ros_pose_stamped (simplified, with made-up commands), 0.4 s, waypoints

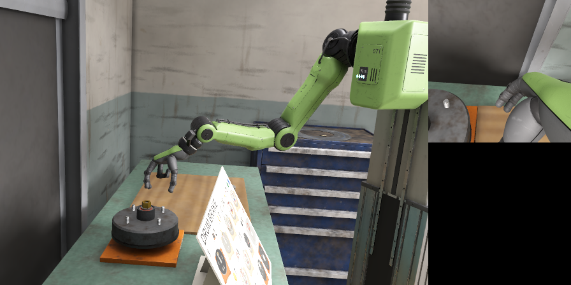R 630 -293 959, 26 27 -93, 65 -76 -4, 64, tips 15 8 125, 24 87 126, 6 88 125, -10 41 65. Base. Camera 1046 830 1380, -46 -86 -22, -89 45 6
pose: {position: {x: 0.6303, y: -0.2931, z: 0.9589}, orientation: {x: -0.922, y: -0.335, z: -0.173, w: 0.086}}
gripper: {position: 0.0644}
thumb: {thumb_x: 0.0150, thumb_y: 0.0080, thumb_z: 0.1252}
index: {index_x: 0.0237, index_y: 0.0871, index_z: 0.1258}
middle: {middle_x: 0.0062, middle_y: 0.0878, middle_z: 0.1250}
ring: {ring_x: -0.0098, ring_y: 0.0408, ring_z: 0.0653}
base: {forward: 0.0000, left: 0.0000, turn_left: 0.000}

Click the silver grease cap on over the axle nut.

pose: {position: {x: 0.5521, y: -0.3766, z: 0.9391}, orientation: {x: -0.954, y: -0.261, z: -0.137, w: 0.050}}
gripper: {position: 0.0628}
thumb: {thumb_x: 0.0150, thumb_y: 0.0069, thumb_z: 0.1246}
index: {index_x: 0.0237, index_y: 0.0877, index_z: 0.1254}
middle: {middle_x: 0.0063, middle_y: 0.0881, middle_z: 0.1250}
ring: {ring_x: -0.0098, ring_y: 0.0405, ring_z: 0.0651}
